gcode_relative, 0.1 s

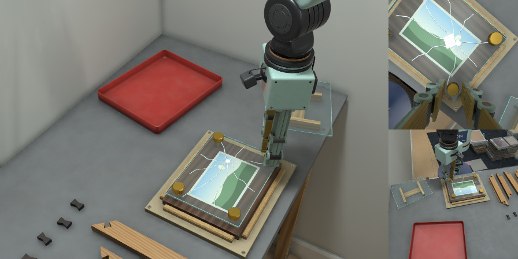R 656 -222 77, 0 0 -100, 52 -85 0, 34. Camera 456 507 808, 35 -65 -68, -87 -49 2

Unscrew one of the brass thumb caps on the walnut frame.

G91 G1 X-0.2 Y0.1 Z0.4 A-0.3 B0.4 C-7.3 S0.4
